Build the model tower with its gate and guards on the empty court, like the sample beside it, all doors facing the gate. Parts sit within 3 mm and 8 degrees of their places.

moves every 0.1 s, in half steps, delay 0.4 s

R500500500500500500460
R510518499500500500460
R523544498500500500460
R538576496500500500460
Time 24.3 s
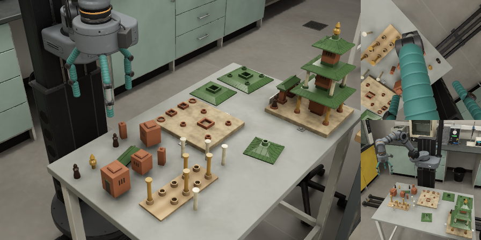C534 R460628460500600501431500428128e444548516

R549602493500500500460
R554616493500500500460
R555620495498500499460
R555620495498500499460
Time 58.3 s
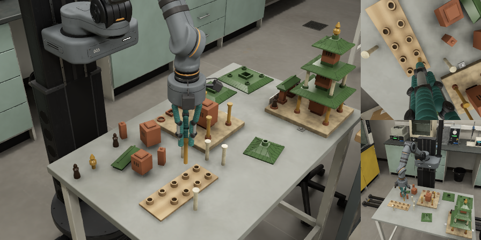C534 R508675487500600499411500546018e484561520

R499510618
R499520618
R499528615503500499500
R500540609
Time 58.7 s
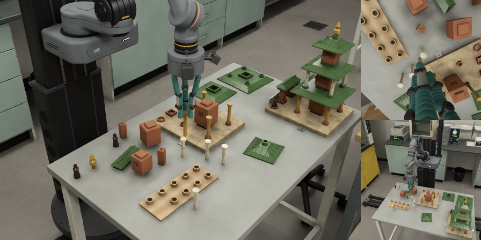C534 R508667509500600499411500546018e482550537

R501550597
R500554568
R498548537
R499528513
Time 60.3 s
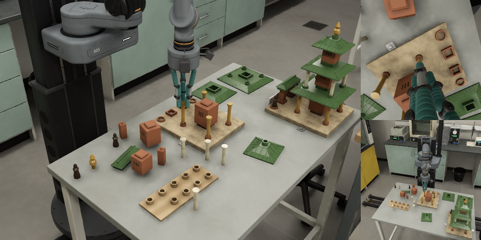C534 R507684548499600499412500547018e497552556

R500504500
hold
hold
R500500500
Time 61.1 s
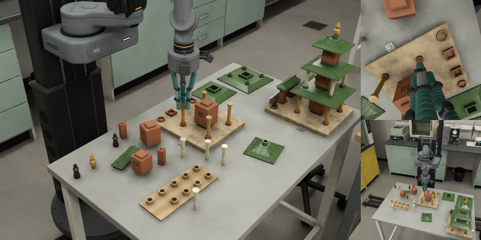C534 R507686548499600498412500547018e498555556

hold
hold
hold
hold
R500488500
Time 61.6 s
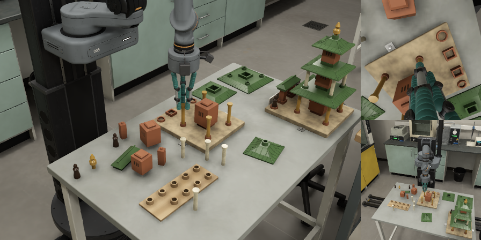C534 R507686548499600498412500547020e498555556

R501470498500500500511
R495458482500502500500
R483454463500508500500
R471464433501514498500
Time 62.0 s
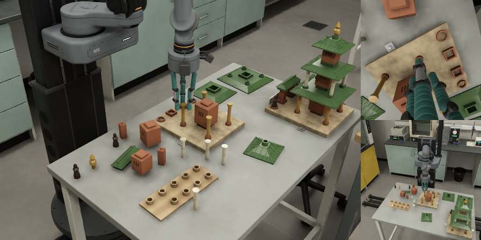C534 R507686548499600498412500547031e498555556

R463478404503520499500
R460500387502526501500
R460520387502528501500
R460536395500526500500
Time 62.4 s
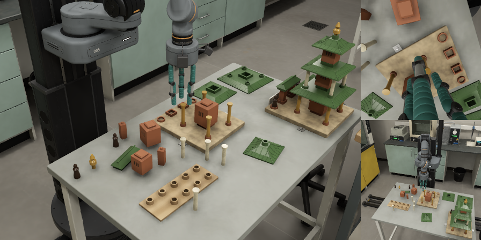C534 R505677542499600498414500550042e491548556

R462548403500524500500
R471552425500518500500
R482548453498510499500
R492530479
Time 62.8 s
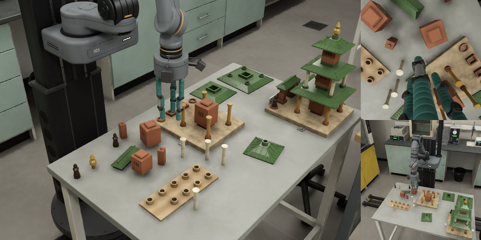C534 R496678518499600500425499566042e483549540

R497510493
hold
hold
R502518501
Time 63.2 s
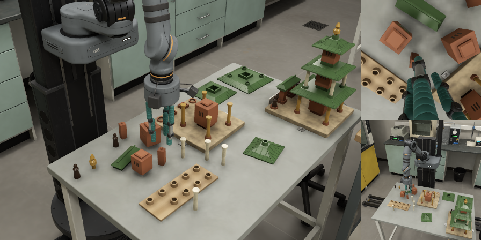C534 R491689504499600501433499574042e481559522

R502536501
R500544500499498502500
R500542500
R499532502
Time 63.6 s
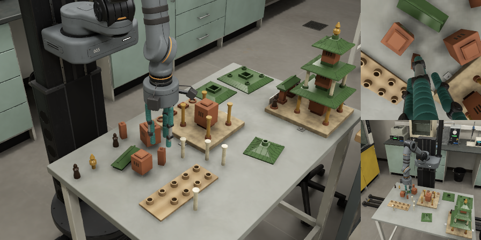C534 R491690504500600500433500574042e481560521

R500522500500500500479
R500512500
hold
hold
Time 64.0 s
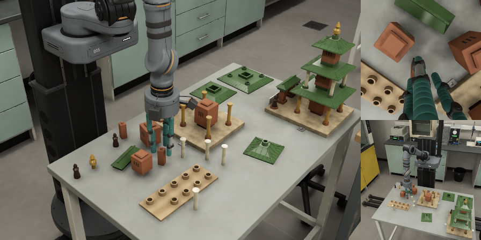C534 R491699504499600500432499573042e485567517

hold
hold
R500498500
R500492500500500500496
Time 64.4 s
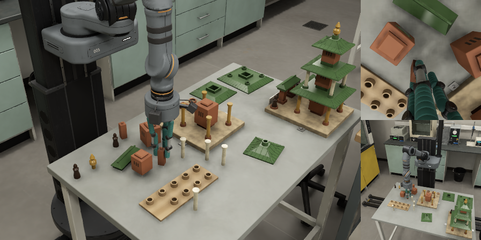C534 R491701504499600500432499573025e486569516

R500482500
R501462503500502500500
R503442511500506500500
R504424538500510500500
R509418565500514500500
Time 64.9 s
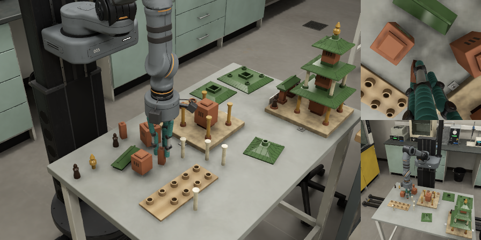C534 R491700504499600500432499573024e485569516

R512434590500520500500
R515456608502524501500
R516480618502526501500e518476599
R516500621502526501500e527494600
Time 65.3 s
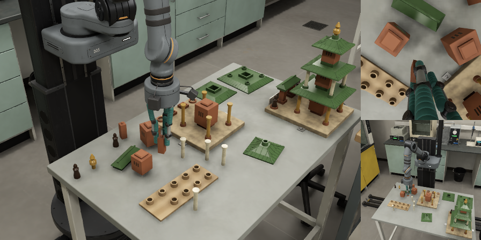C534 R491688508499600500435500576024e482558524

R516518621502524501500e533508591
R516530618502522501500e534520585
R515540611500520500500e534532581
R513548603500518500500e530542576
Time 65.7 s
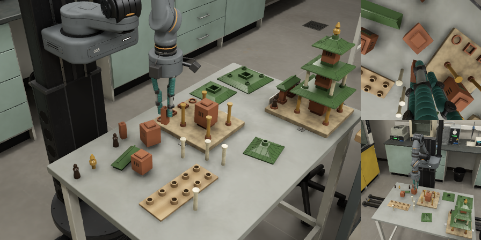C534 R494678530499600499449500586024e483548546

R509548579500512500500e517542563
R506540551500506500500
R504524524
R501508506
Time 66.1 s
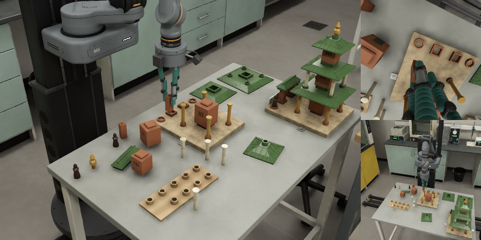C534 R497684555499600500465500594024e490552565

hold
hold
hold
R499502502
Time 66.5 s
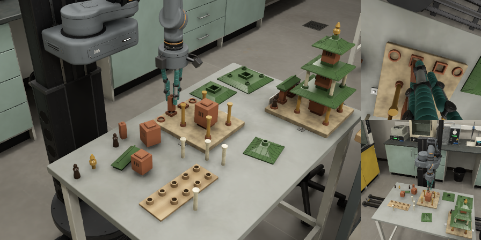C534 R499692567499600500471500596024e492560575

R497504501500502500500
R498506499
R498510499
R500512500
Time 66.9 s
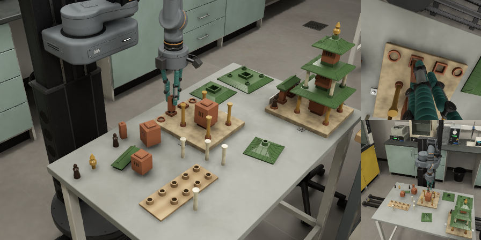C534 R499693567499600500470500596024e492560574

R500510500
R500510500
R500510500
hold
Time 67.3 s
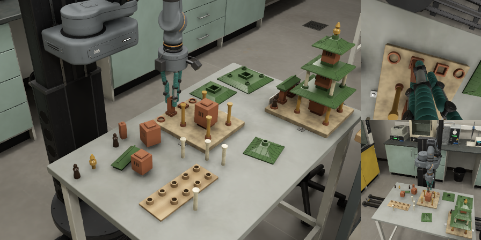C534 R498695567499600500471500596024e492562574

R500500500
hold
hold
hold
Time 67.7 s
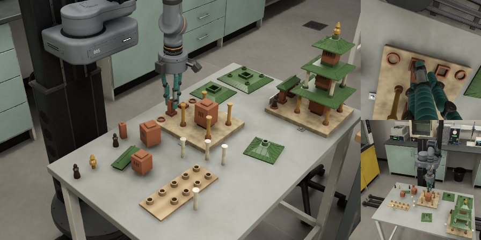C534 R498697567499600500471500596024e492564574

hold
hold
R500500500500500500518
hold
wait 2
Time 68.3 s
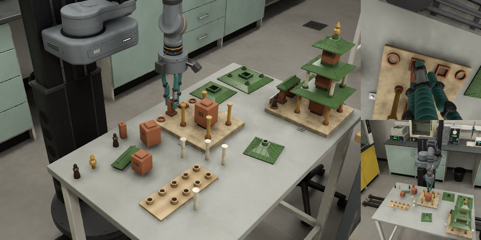C534 R498697567499600500471500596024e492564574

hold
hold
hold
R500490500
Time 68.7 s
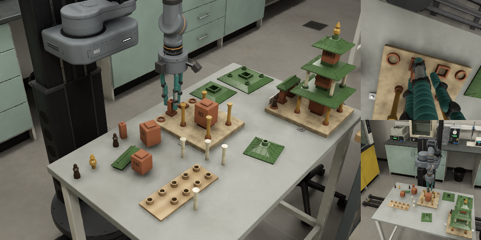C534 R498697567499600500471500596041e492564574

R500476500
R500466500
R500458500
R491458492500502500500e482460503
R472462480500504500500e463466498
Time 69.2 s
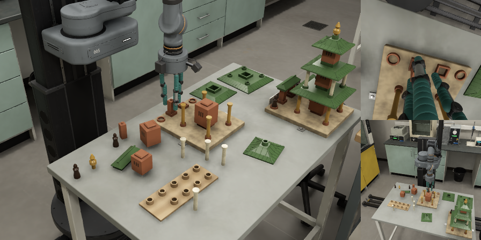C534 R498696567499600500471500596042e492564575

R445472463502510501500e446480488
R421482441502518501500e430490475
R407494430500524500500e421502467
R402502427500528500500e419510471
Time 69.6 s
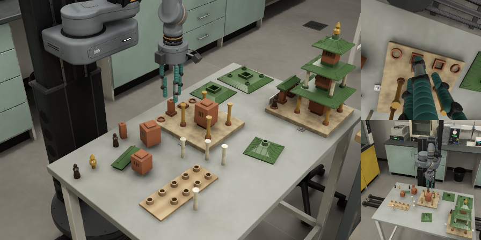C534 R498687566499600500472500596042e490555576

R400508426500528500500e426516456
R399516427499524502500e435520445
R418524439501518503500
R443528455501512503500
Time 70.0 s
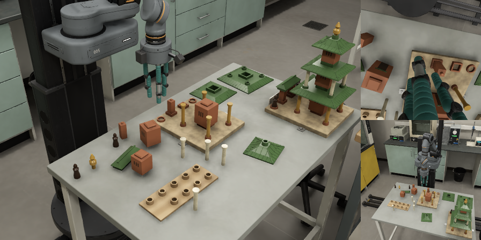C534 R483683555500600501484499599042e475552570

R467522474498506503500
hold
R497502498
hold
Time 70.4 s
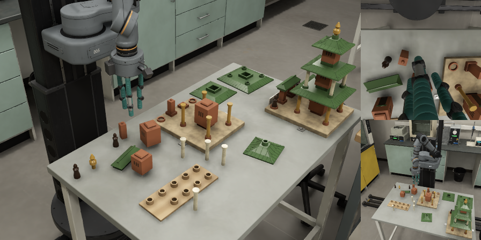C534 R463686541501600502501498600042e461556560

hold
R500500500
R500504500
R500520500500498500500
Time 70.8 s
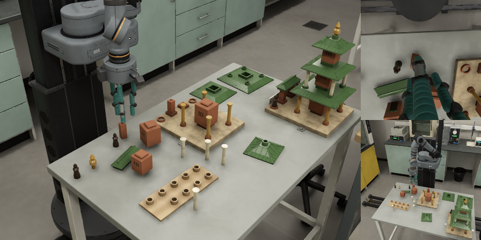C534 R459689537500600501504499600042e459559555

R501538498500496500500
R500544500500496500500
R499542502
R499532502
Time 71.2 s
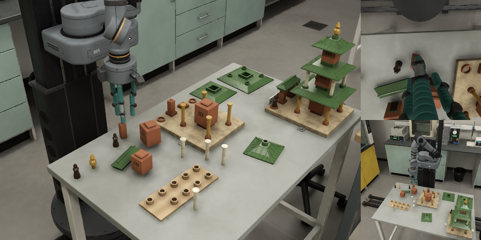C534 R459689537500600501504499600042e459559555

R500522500498500499479
R501512498
hold
hold
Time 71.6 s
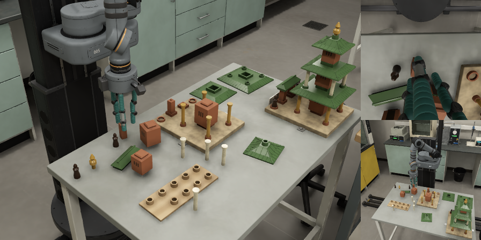C534 R459698537500600501502499600042e459566549

hold
hold
R500498500
R500490500500500500496
